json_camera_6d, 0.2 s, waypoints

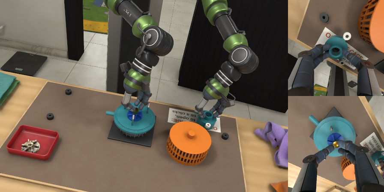R -27 33 909, -5 71 70, 75 -43 50, 8, tips 0 -13 145, 12 12 147, -12 12 146. L 235 64 996, -7 74 67, -93 19 -31, 26, tips 0 23 145, 12 -21 146, -12 -21 145. Base. Camera 740, 12 -75 -65
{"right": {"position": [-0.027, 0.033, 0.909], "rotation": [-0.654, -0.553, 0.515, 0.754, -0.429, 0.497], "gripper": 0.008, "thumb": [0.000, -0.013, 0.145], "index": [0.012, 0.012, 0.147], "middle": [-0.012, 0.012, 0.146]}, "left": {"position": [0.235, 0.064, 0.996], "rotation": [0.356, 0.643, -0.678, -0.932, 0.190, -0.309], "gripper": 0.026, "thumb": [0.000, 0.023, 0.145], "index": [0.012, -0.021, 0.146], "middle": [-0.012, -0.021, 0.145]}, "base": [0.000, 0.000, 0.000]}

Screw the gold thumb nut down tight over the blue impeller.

{"right": {"position": [-0.026, 0.033, 0.909], "rotation": [-0.956, -0.264, 0.130, 0.278, -0.661, 0.697], "gripper": 0.009, "thumb": [0.000, -0.013, 0.146], "index": [0.012, 0.013, 0.147], "middle": [-0.012, 0.012, 0.146]}, "left": {"position": [0.235, 0.063, 0.995], "rotation": [0.356, 0.643, -0.678, -0.932, 0.190, -0.309], "gripper": 0.011, "thumb": [0.000, 0.014, 0.142], "index": [0.012, -0.014, 0.144], "middle": [-0.012, -0.014, 0.143]}, "base": [0.000, 0.000, 0.000]}
